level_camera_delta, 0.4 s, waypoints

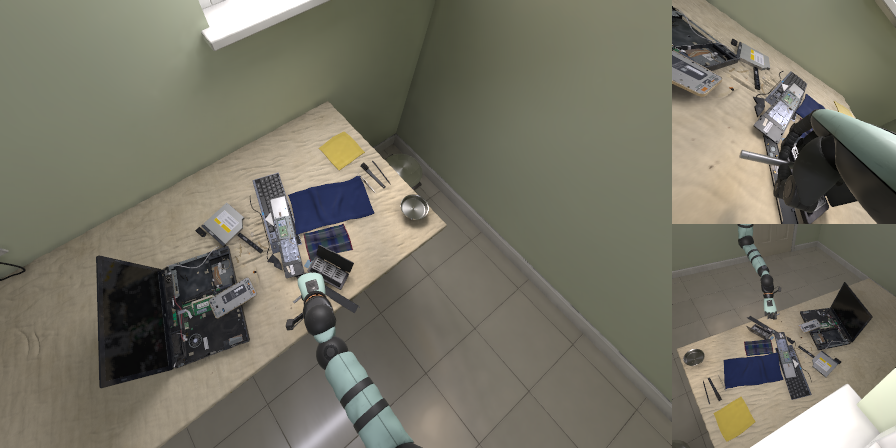R -91 891 129, -1 100 -1, -33 0 94, 0, tips 15 35 108, 21 53 110, 5 45 64, -12 42 58, -28 39 52. Base. Camera 1726, 0 93 38, 100 0 0

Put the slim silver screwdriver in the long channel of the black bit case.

R525500520501550499500t502503499i500497498m500500500r500500500l500499500 B500500500
